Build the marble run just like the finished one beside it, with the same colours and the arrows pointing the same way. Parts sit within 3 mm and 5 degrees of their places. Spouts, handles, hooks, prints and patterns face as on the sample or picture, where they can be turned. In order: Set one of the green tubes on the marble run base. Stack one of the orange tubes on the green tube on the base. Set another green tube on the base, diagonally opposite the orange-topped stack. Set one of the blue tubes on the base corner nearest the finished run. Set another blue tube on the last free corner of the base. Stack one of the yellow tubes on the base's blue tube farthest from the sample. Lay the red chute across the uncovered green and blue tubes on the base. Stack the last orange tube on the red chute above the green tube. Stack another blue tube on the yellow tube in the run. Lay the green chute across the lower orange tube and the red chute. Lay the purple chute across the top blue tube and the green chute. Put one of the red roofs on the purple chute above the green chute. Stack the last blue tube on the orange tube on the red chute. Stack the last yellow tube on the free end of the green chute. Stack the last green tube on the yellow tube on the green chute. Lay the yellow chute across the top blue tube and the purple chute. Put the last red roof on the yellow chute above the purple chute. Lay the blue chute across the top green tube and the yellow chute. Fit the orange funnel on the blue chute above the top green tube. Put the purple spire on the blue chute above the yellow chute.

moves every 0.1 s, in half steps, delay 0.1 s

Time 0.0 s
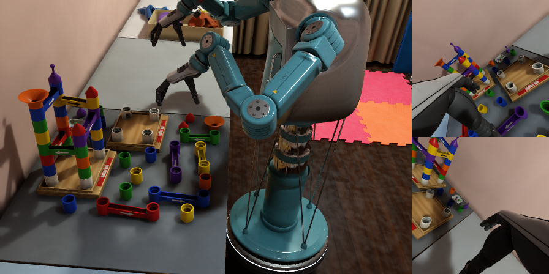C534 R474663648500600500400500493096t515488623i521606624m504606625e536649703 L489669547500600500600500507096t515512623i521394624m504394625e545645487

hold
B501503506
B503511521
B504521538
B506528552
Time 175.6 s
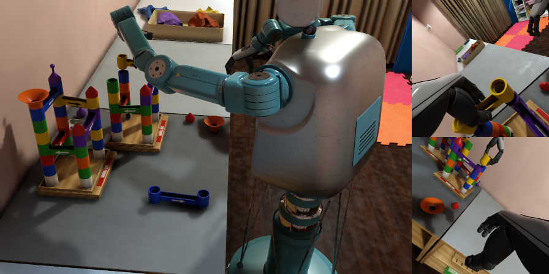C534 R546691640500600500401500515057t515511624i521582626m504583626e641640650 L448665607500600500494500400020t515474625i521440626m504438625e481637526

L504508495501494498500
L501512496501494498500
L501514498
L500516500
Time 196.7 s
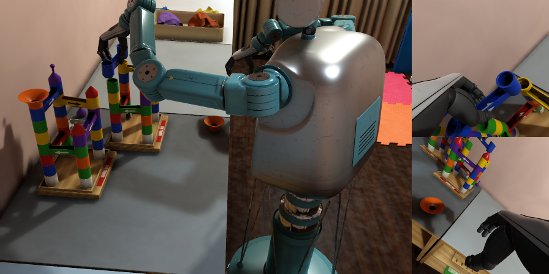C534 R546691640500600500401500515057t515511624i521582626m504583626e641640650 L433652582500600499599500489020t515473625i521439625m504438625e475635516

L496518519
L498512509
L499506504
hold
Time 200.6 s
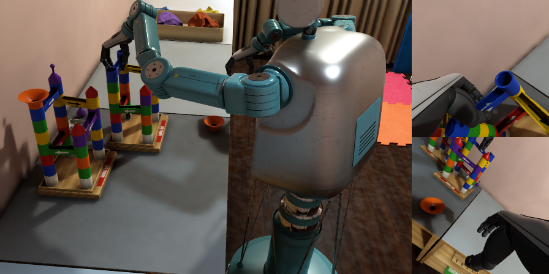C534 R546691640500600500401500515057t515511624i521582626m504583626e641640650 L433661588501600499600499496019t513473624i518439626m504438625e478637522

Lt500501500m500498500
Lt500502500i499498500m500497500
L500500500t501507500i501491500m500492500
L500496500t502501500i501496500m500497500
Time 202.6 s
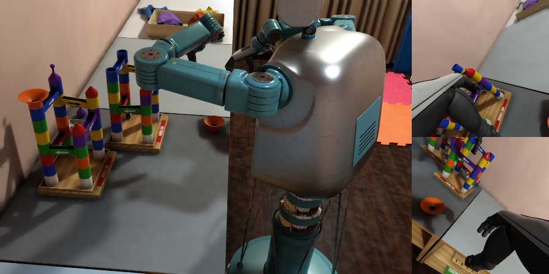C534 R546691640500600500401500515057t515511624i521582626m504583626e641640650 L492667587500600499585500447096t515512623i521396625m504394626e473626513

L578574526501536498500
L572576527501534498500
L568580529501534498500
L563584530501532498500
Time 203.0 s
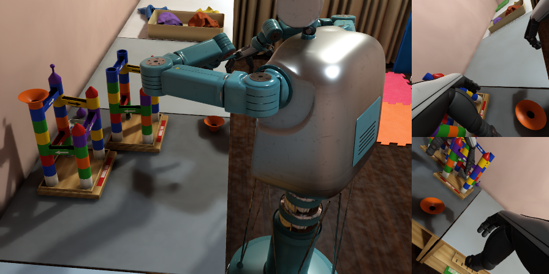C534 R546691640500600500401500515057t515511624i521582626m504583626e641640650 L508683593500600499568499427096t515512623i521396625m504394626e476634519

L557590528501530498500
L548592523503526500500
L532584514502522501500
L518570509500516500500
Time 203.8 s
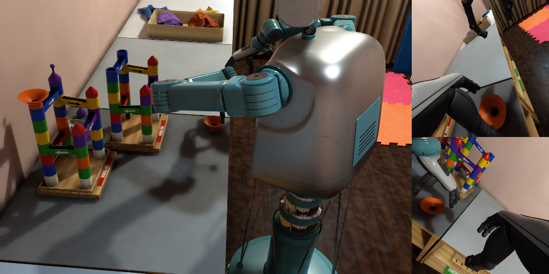C534 R546691640500600500401500515057t515511624i521582626m504583626e641640650 L521712599500600500545499411096t515512623i521396625m504394626e483652523

hold
hold
hold
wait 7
L497520500t500491502i500504501m500504500
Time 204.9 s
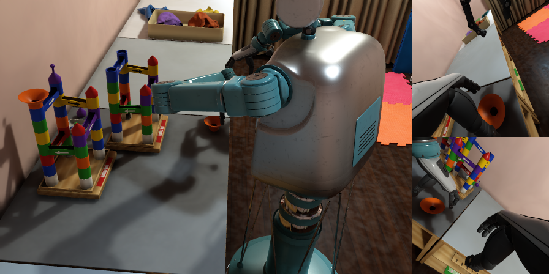C534 R546691640500600500401500515057t515511624i521582626m504583626e641640650 L521712599500600500545500410096t515512623i521396625m504394626e483653523

L494540501t500489502i500505501m500505500e505516496
L494550501e510520497
L497548500t500494500m500504500e510522497
L502540501t500496500m500504500e508520499
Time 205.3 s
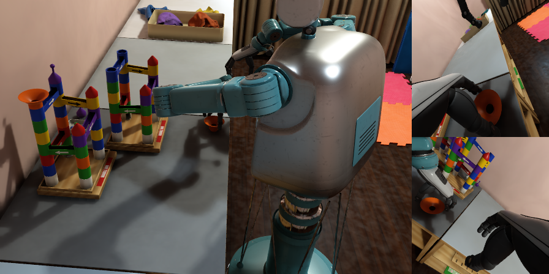C534 R546691640500600500401500515057t515511624i521582626m504583626e641640650 L520720599500600500545499410086t515502625i520404627m504398626e484655523

L500530500t500497500i501492498m500504500
L500516500t500496500m500504500
L500506500t500496500m500504500
L500502500t500496500i500497499m500504500
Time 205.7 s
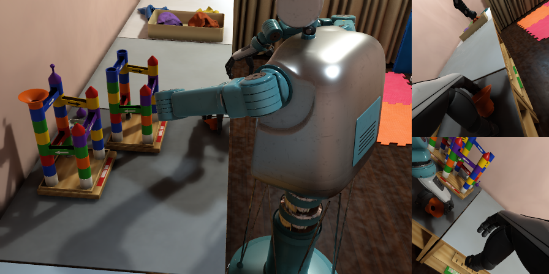C534 R546691640500600500401500515057t515511624i521582626m504583626e641640650 L520726599500600500545500410082t515498625i521398626m504403626e486659522

Lt500496500m500504500
L500500500500498500500t500496500m500505500
Lt500496500m500505500
Lt500497500m500505500
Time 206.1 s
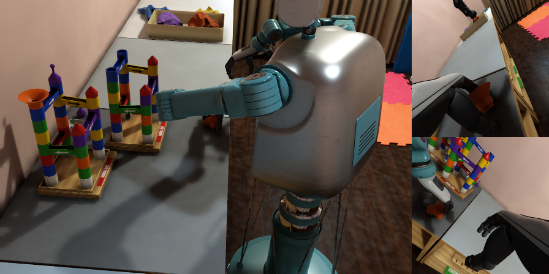C534 R546691640500600500401500515057t515511624i521582626m504583626e641640650 L520726600500600500545500411075t515493625i521398625m504408626e486659522

Lt500497500m500505500
Lt500497500m500505500
Lt500497500m500505500
Lt500497500m500505500
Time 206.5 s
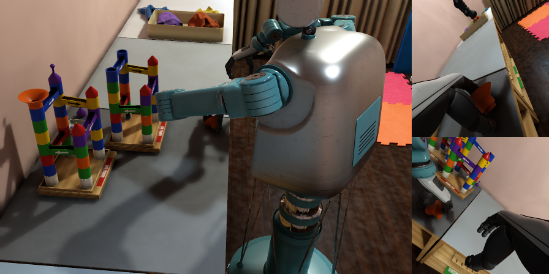C534 R546691640500600500401500515057t515511624i521582626m504583626e641640650 L520726600500600500545500411069t516490625i521398625m504414626e486659522

Lt500497500m500505500
Lm500505500
Lt500497500m500505500
Lm500506500
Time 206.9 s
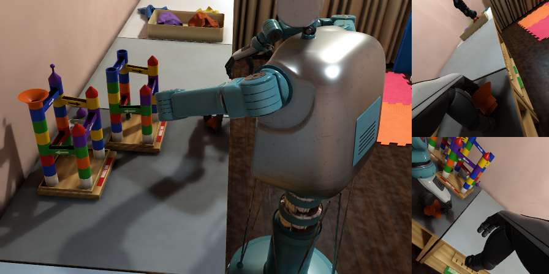C534 R546691640500600500401500515057t515511624i521582626m504583626e641640650 L520726600500600500545500411063t516487625i521398625m504420626e486659522

Lt500498500m500506500
Lt500498500m500506500
Lt500498500m500506500
Lt500498500m500506500
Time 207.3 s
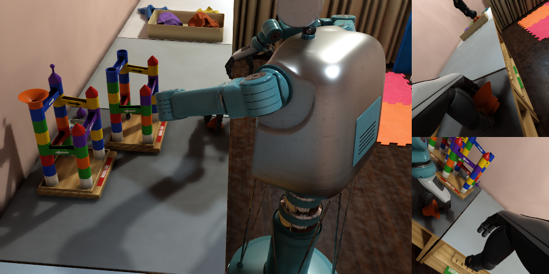C534 R546691640500600500401500515057t515511624i521582626m504583626e641640650 L520726600500600500545500411057t516484625i521398625m504427626e486659522

Lt500497500m500506500
Lm500506500
Lt500497500m500506500
Lt500497500m500506500
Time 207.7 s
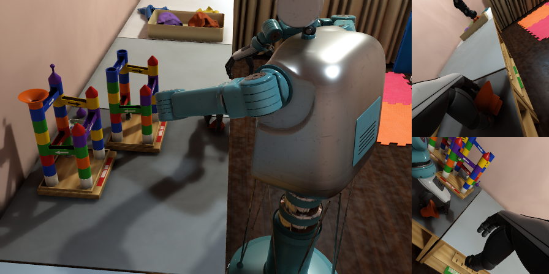C534 R546691640500600500401500515057t515511624i521582626m504583626e641640650 L520726600500600500545500411051t516482625i521398625m504434626e486659522

Lm500506500
Lt500497500m500506500
Lt500497500m500506500
Lt500496500m500506500
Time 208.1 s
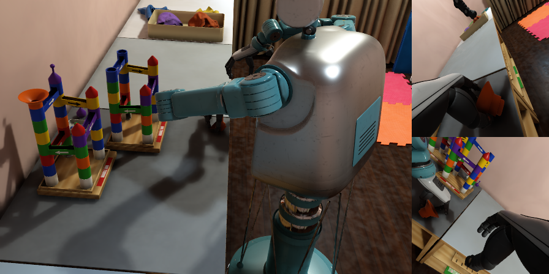C534 R546691640500600500401500515057t515511624i521582626m504583626e641640650 L520726600500600500545500411044t516479625i521398625m504441626e486659522

Lm500502499
Lt499496500m500500499
Lt499496499
Lt500496500
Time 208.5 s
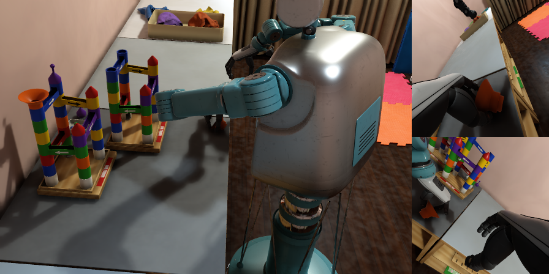C534 R546691640500600500401500515057t515511624i521582626m504583626e641640650 L520726600500600500545500411039t515475625i521398625m504444625e486659522

L500484500t500496500
L500462500
L491436496t500496500
L480418490e471450488
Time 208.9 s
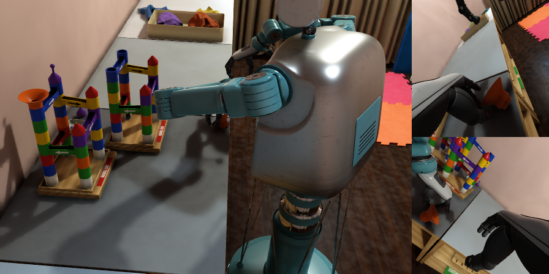C534 R546691640500600500401500515057t515511624i521582626m504583626e641640650 L520720599500600500545500411035t515471625i521398625m504444625e485658522

L465412484t500497500e462440477
L449414474t500497500e459440462
L436418469t500496500e458442446
L430420470500502500500e463444440
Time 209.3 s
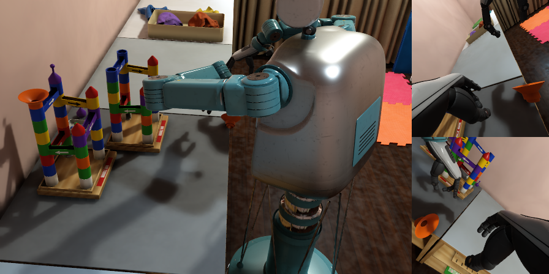C534 R546691640500600500401500515057t515511624i521582626m504583626e641640650 L512702595500600500545500411031t515467625i521398625m504444625e478646517

L428422469t500496500e468446436
L428422469500504500500t500497500e474446435
L429420472500506500500t500496500
L429420474500506500500t500496500
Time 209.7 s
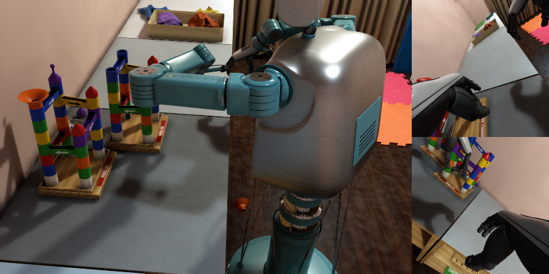C534 R546691640500600500401500515057t515511624i521582626m504583626e641640650 L497686589500600501543500410027t516463625i521398625m504444625e471635504

L429420474498506499500
L428418476498506499500t499496500
L427420478500506500500t500493497i500505501m500504499
L426424479t500499500i500499500m500501500
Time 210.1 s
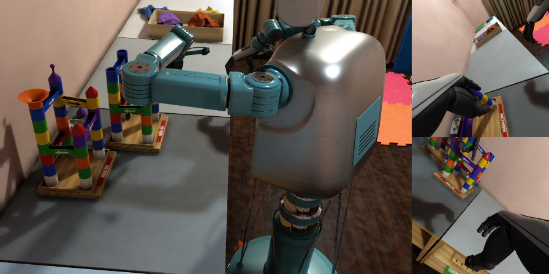C534 R546691640500600500401500515057t515511624i521582626m504583626e641640650 L482668583501600500539500408023t515459625i521398625m504444625e468626492

L420430477499498502500t500499500i500502499m500505500
L415436476499494502500e502470474
L409444474500492500500i500499499
L405452474500492500500
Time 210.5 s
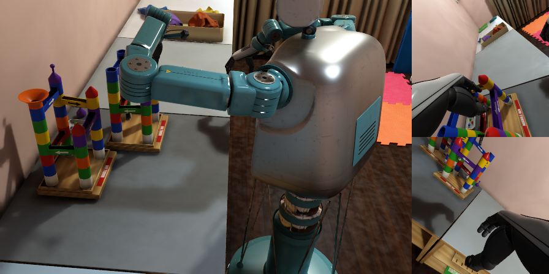C534 R546691640500600500401500515057t515511624i521582626m504583626e641640650 L464654578500600500540500409015t515457624i521404627m504448625e468620485

L400462470500494500500i500496498
L400470470500496500500i500495499
L409482472t501488495i500501500m501505498
L424492478499498502500t500499500i500495498m500501500
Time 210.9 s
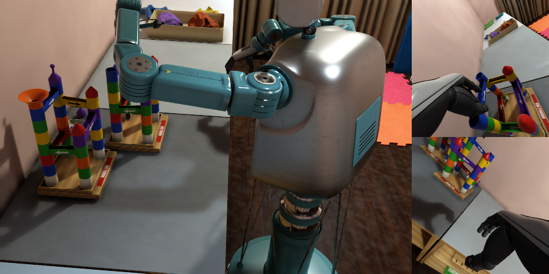C534 R546691640500600500401500515057t515511624i521582626m504583626e641640650 L444646572501600500544500410016t515457624i521403627m504449625e469618482

L445500484i500497498
L466506489t499504501
L482508494
L491506498
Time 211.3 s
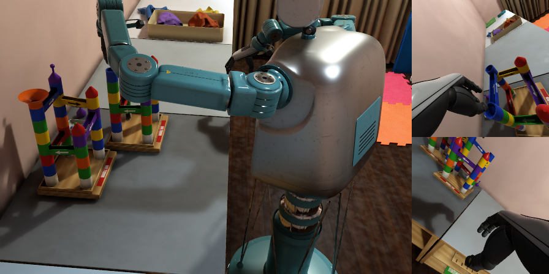C534 R546691640500600500401500515057t515511624i521582626m504583626e641640650 L433646569501600500544499410014t516456624i521405627m504450626e468618483

L497504500
L500502500t500495498i500496499m500502499
Lt502483492i500505501m501506496
Lt503473485i500515502m501510494
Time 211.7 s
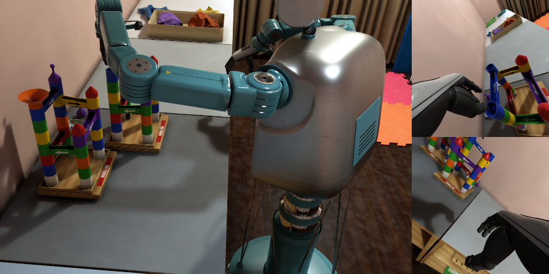C534 R546691640500600500401500515057t515511624i521582626m504583626e641640650 L432647569500600500544500410012t516454623i521404627m504450625e468619483

Lt503476487i500515502
Lt500491495i500505500m500504498
Lt500497499i500503500m500502499
Lt499504503i500496500m500499501
Lt498509506i500490499m500497503
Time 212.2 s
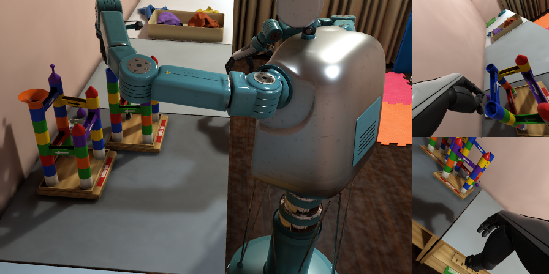C534 R546691640500600500401500515057t515511624i521582626m504583626e641640650 L432647569500600500544500410000t518434613i520420629m505458620e468619483

Lt498515508i500483498m500494504
hold
Lt497517507i501490497m499493503
Li501494498
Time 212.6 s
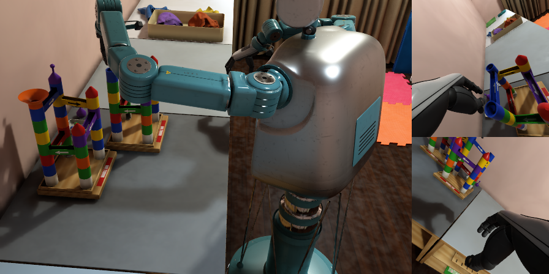C534 R546691640500600500401500515057t515511624i521582626m504583626e641640650 L432647569500600500544500410000t517445620i520407628m505455623e468619483

Lt498509503i501495498
Lm500498501
hold
hold
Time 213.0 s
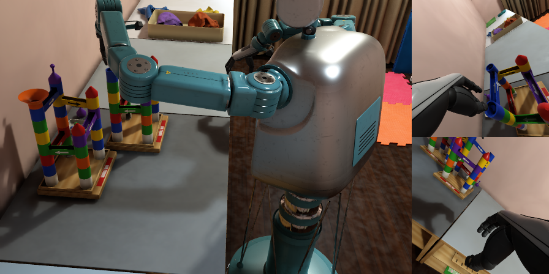C534 R546691640500600500401500515057t515511624i521582626m504583626e641640650 L432647569500600500544500410013t516455624i521405627m504450625e468619483

Lt500492496i500499499m500503498
Lt502480490i499508501m501507496
Lt503472484i499516502m501510494
Lt501484492i500507501m501506497
Lt499502501i500494499m500501500
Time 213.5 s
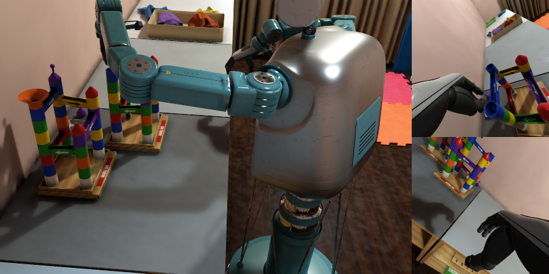C534 R546691640500600500401500515057t515511624i521582626m504583626e641640650 L432647569500600500544500410000t518440616i520416629m505455622e468619483

Lt497515508i500486498m499496503
Lt497520509i500482496m499494503
Lt497516507
Lt499505502i501495499m500498501
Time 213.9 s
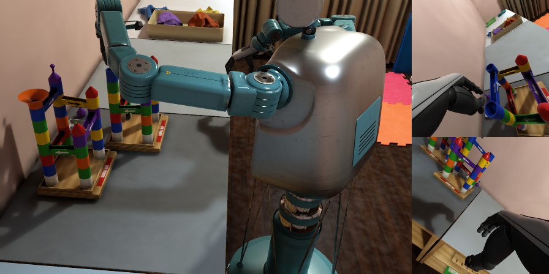C534 R546691640500600500401500515057t515511624i521582626m504583626e641640650 L432647569500600500544500410000t517445619i520407628m504455623e468619483

Lt499505502i501495499m500498501
hold
Li500496499
hold
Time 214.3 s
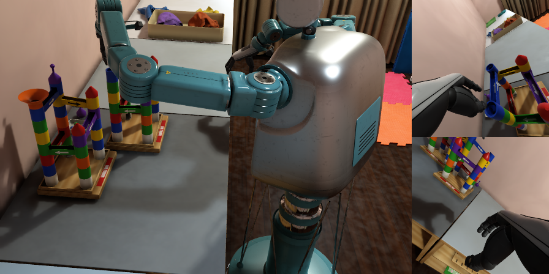C534 R546691640500600500401500515057t515511624i521582626m504583626e641640650 L432647569500600500544500410010t517452622i521400626m504453624e468619483

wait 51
Lt498507502i500503501m500494502
Lt498521503i500508501m500480503
Lt498532502i500515500m500471501
Lt500529501i500515499m500472500
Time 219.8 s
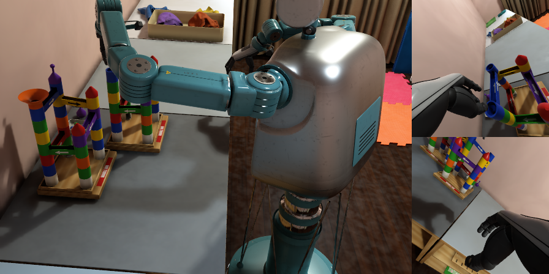C534 R546691640500600500401500515057t515511624i521582626m504583626e641640650 L432647569500600500544500410020t516459624i521402627m504445626e468619483

Lt500519499
Lt500509499m500492499
Lm500497499
hold
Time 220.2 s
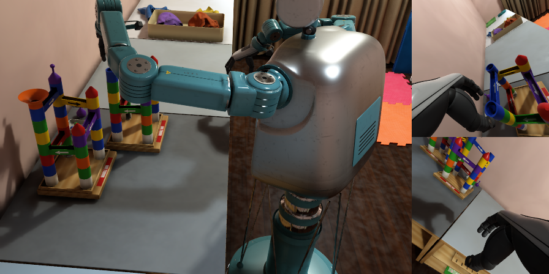C534 R546691640500600500401500515057t515511624i521582626m504583626e641640650 L432647569500600500544500410055t515488625i521417626m504418626e468619483

hold
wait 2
L504496495506494499500
L508492489511488496500e502496471
L516486482516480495500
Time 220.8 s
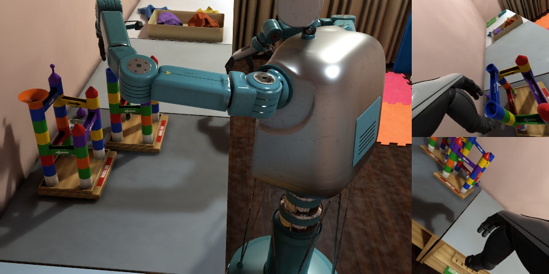C534 R546691640500600500401500515057t515511624i521582626m504583626e641640650 L433647569501600501546501411057t515489624i521417626m504417625e468619482

L520482477520474493500
L522482474523472492500
L522486474524472491500
L522492474524470491500
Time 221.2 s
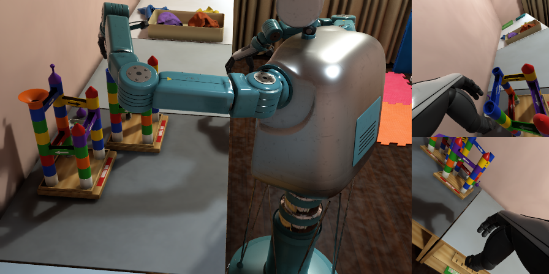C534 R546691640500600500401500515057t515511624i521582626m504583626e641640650 L437643565504599516561510421057t515489624i521417626m504417625e470619471

L522498474522470491500
L521500478520474493500
L516502485515480494500
L509500492508490496500
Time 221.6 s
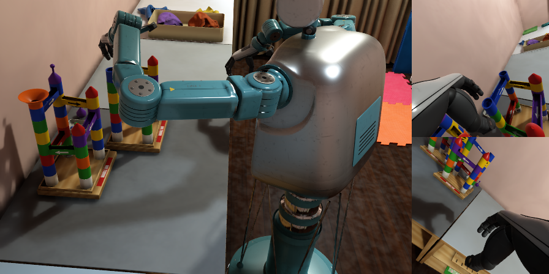C534 R546691640500600500401500515057t515511624i521582626m504583626e641640650 L441642560504594532576518438057t515489624i521417626m504417625e472622460

hold
L500502500501500498500
L500502500
hold
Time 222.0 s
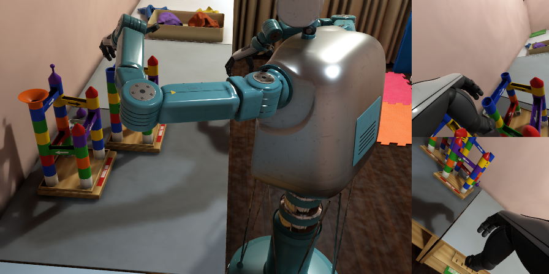C534 R546691640500600500401500515057t515511624i521582626m504583626e641640650 L442642559504593536579519442057t515489624i521417626m504417625e473622458

hold
L499500504 B500500501
L501500508500502500500 B500500503
L503500512 B500500506
L504500515500502500500 B500500507
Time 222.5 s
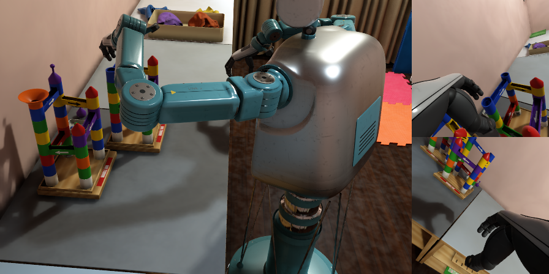C534 R545691640500600500401500515057t515511624i521582626m504583626e641640651 L442642559505593537579519442057t515489624i521417626m504417625e473622458

L506500519500504500500 B500500509
L506500525500506500500 B500500510
L505500526 B500500512
L507500530500506500500 B500500513
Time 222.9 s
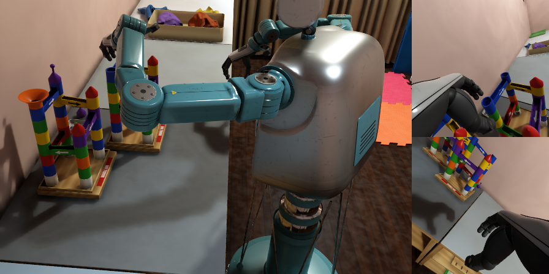C534 R542691639500600500401500512057t515511624i521582626m504583626e637640652 L442642559505593536579519442057t515489624i521417626m504417625e474622458

L509500532500506500500 B500500515
L511500536500506500500 B500500516
L511500538500508500500e492492527 B500500517
L510500543500508500500 B500500519
